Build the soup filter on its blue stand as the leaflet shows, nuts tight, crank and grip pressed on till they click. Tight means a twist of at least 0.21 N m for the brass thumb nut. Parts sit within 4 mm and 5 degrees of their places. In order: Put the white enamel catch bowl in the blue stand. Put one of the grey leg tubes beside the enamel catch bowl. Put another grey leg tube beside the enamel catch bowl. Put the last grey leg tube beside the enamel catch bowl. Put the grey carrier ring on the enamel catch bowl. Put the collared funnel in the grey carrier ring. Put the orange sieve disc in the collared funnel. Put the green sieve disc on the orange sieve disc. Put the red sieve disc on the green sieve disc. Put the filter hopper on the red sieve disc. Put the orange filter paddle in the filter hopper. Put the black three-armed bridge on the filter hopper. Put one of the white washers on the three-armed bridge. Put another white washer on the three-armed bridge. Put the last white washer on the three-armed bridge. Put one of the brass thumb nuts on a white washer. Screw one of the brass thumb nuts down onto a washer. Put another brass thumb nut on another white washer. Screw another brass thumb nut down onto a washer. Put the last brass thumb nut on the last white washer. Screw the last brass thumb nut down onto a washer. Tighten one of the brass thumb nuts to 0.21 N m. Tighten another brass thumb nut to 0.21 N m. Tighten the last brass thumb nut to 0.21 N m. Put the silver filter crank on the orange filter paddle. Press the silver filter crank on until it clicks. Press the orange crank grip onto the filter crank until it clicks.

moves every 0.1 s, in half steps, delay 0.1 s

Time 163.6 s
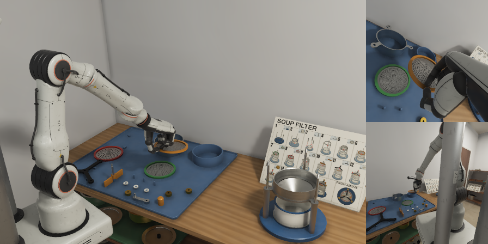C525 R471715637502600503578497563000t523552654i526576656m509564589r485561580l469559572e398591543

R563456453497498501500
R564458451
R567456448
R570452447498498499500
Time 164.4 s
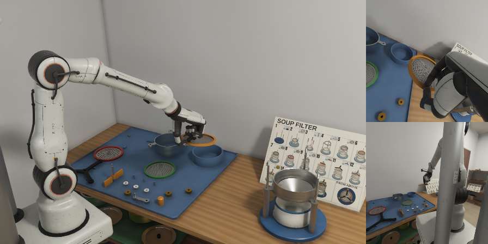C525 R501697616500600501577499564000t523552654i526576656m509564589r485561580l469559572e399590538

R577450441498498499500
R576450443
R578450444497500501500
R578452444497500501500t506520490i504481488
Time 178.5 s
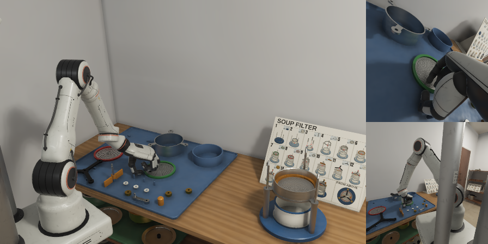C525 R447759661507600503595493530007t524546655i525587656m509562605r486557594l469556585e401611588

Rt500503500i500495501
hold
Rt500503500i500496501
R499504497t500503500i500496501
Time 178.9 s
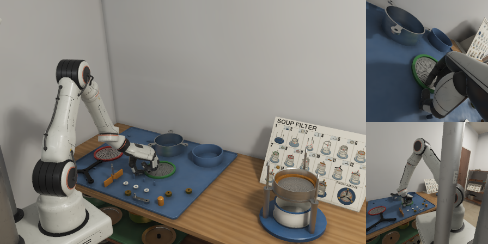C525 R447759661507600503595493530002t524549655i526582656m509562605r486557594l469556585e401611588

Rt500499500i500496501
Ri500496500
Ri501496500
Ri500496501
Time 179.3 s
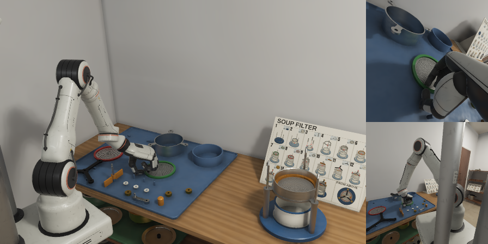C525 R447759661507600503595493530000t524548655i526578656m509561605r486557594l469556585e401611588

R500504496i500496501
Rt501509497i500496498m500500499r500500498l501500498
Rt502517493i502489493m500500496r500500496l501500496
Rt503522489i504484489m500500495r500500496
Rm500500495r500500496l501501496
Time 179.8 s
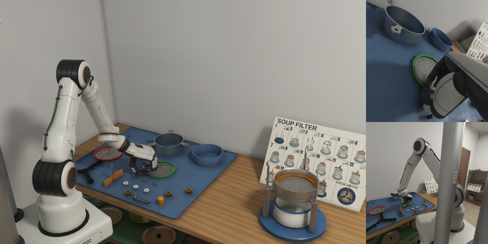C525 R447759661507600503595493530000t524550654i527575655m509562603r486557592l470556583e401611589

Rt503522489i504482489m500500495r500500496l501501496
Rm500500496r500500496
Rm500500496r500501496l500501497
Rm500500496r500501496l500501497
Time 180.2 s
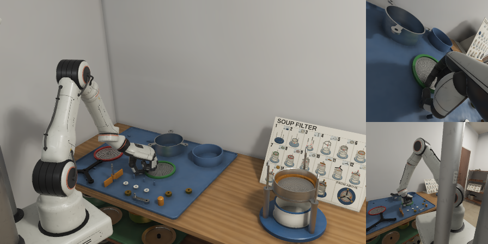C525 R447759661507600502595493530000t524551655i527575656m510562596r486557586l470557577e401611589

Rm500500496r500501496l500501497
R502498496m500501496r499501497l500501497
R502494494
R505488493m499502498r499502498l500501498
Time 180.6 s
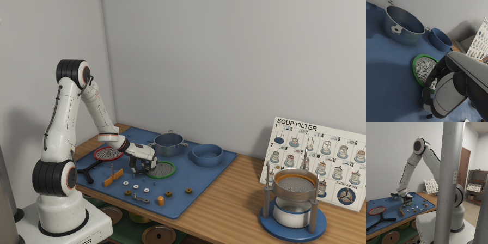C525 R447759661507600502595493530000t524551655i526575656m510562591r486558582l470558574e401611588

R507478494
R523466486500498500500
R548454473499496502500r500502499
R570446462499494502500
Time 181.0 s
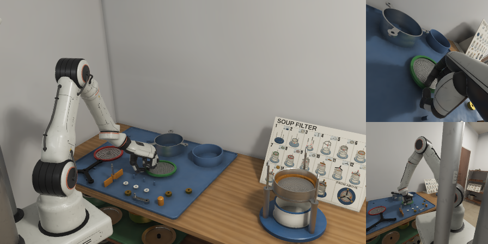C525 R450755659507600502595493531000t523552655i526576657m509564589r486559580l469559572e402608585

R579440457499492502500
R581440456499492502500
R581438456500494500500
R582440454498496499500
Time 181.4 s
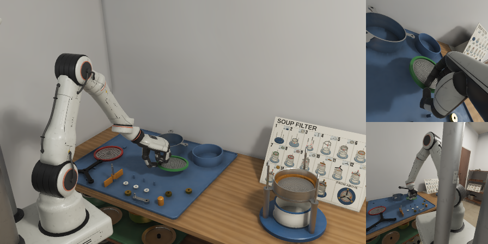C525 R468741650505600502593495536000t523552655i526576657m509564589r486561579l469559572e408600569

R581440456498496499500
R581440458499494502500
R579440457499494502500
R578442459498494499500
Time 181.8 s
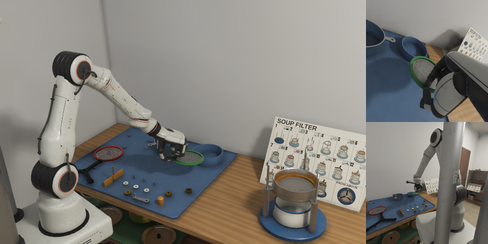C525 R486729641503600502591497541000t523552655i526576657m509564589r486561579l469559572e410596558

R575444460498494499500
R571446461500494500500
R570446462500494500500
R570446462498494499500
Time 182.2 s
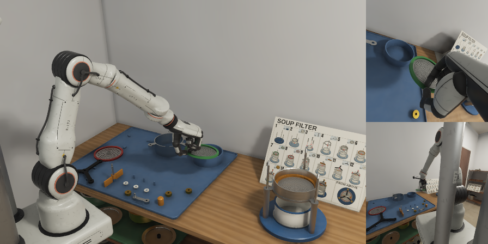C525 R502717632503600501589497545000t523552655i526576657m509564589r486561579l469559572e412595553

R572448459497494501500
R571448454499492502500
R573450451500492500500
R576450443500492500500
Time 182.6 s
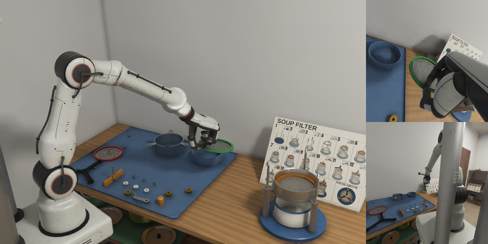C525 R518706623501600501587499549000t523552655i526576657m509564589r486561579l469559572e416595549

R574452438499492502500
R574454433500494500500t505520489i505481487
R571460430498494499500
R570462427498494499500
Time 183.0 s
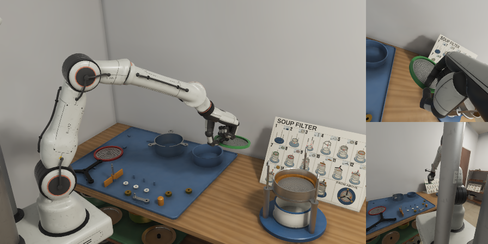C525 R535696610500600500584500554000t523552655i526576657m509564589r486561579l469559572e422597546

R569464423500494500500
R568466420499494502500
R566468421497494501500
R567468420498494499500
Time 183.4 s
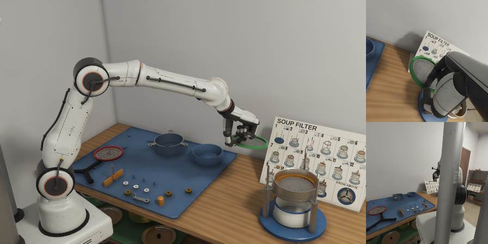C525 R550689593499600499581501558000t523552655i526576657m509564589r486561579l469559572e431600543

R564468421500494500500
R567468420500494500500
R567468420500494500500
R567468420497492501500
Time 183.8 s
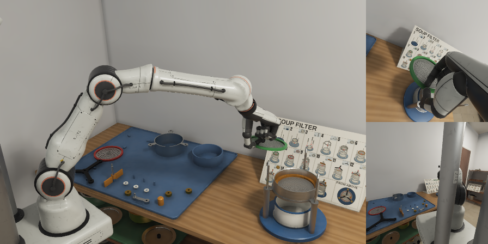C525 R565682576498600498578502562000t523552655i526576657m509564589r486561579l469559572e443607538

R560472425497494501500
R553480436500496500500
R544492451
R537504464
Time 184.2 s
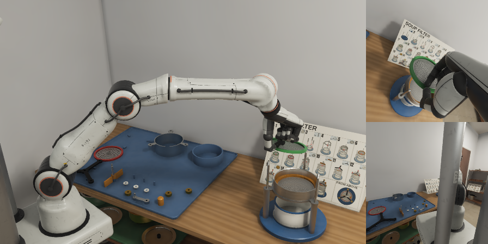C525 R577678562497600498575504566000t523552655i526576657m509564589r486561579l469559572e453616534

R527510477
R518508484
R508502491
R502500496
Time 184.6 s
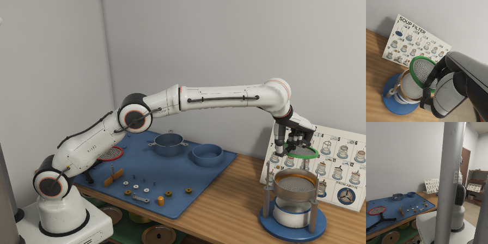C525 R584680556497600498575504566000t523552655i526576657m509564589r486561579l469559572e461625532

hold
R497498501498498499500
hold
R497498501500500500500
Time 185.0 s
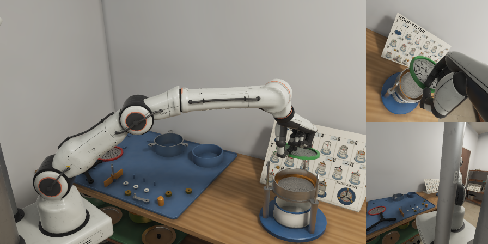C525 R584680555498600497575504566000t523552655i526576657m509564589r486561579l469559572e461626532

hold
R496510498503500499500
R495530496
R493550495503500497500
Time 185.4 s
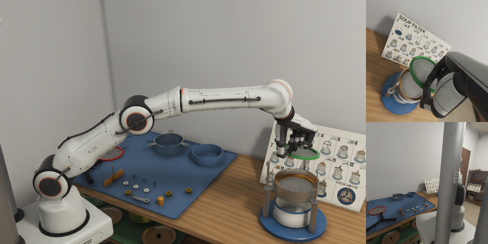C525 R584682555498600498575503566000t523552655i526576657m509564589r486561579l469559572e461625531

R495560496506500496500
R493564495506500496500
R494566493506500496500
R497564497504500495500
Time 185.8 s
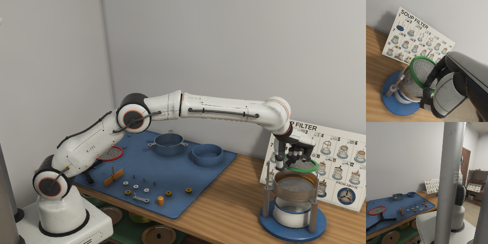C525 R584694554499600501575500566000t523552655i526576657m509564589r486561579l469559572e460624531

R500564500
R502554505
R501544507
R501524507
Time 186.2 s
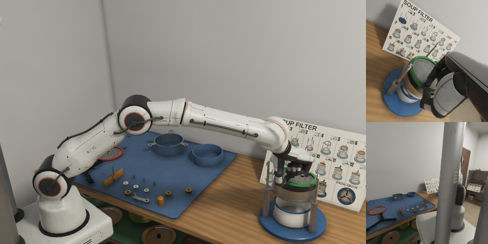C525 R585710554500600503575498566000t523552655i526576657m509564589r486561579l469559572e461626530

R500514504
hold
hold
hold
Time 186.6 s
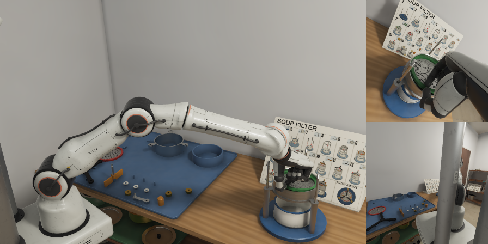C525 R585713555501600502575498566000t523551655i526576657m509564589r486561579l469559572e462627530

R498498499
hold
hold
R495498502
hold
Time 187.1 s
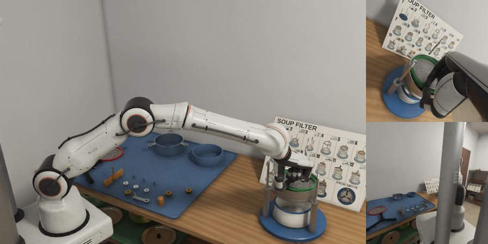C525 R585713555501600502575498566000t523551655i526576656m509564589r486561579l469559572e462627530

hold
Rt505520490i504480486
hold
Rt503514494i503487492
Rt500503498i500497498
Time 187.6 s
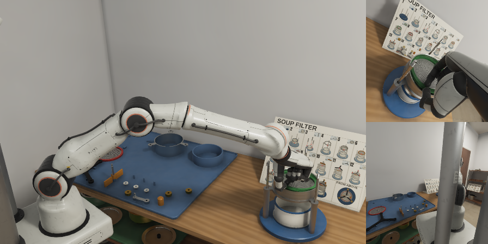C525 R585713555501600502575498566000t524551655i527576656m509564589r486561579l469559572e462627531

Rt499499500i499501500
Rt499498500i498502500
Rt499497500i499503500
Rt500496500i499503500
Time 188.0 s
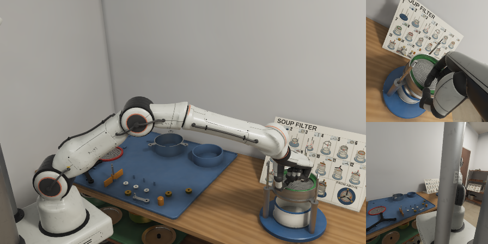C525 R585713556501600502575498566000t524551655i527576656m509564589r486561579l469559572e462627531

Rt500492500i498509500m500499504r500499502l500499502
Rt501490501i499510500m500498509r500495505l501496504
Rt501491501m500500507r500497508l500499506
Rt501498500i500503500m500497506l501499504
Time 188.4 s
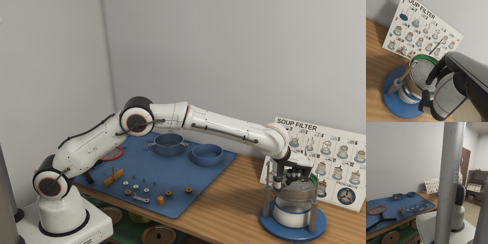C525 R585713555501600503575498566012t524541655i525587656m509562596r486557583l469557575e462627531

Rt500504499m500498506r500500504l501499508
Rt500505499m500500507r500500503
Rt500504500r500500503
Rr500500503
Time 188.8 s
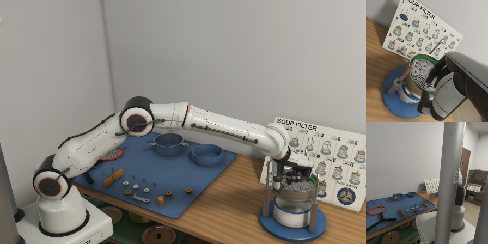C525 R585713555501600503575498566010t524543654i525589656m509561603r486557589l470555583e462627531

R498496499r500500503
R498492499m500500501r500500503
R496486500
R496478500
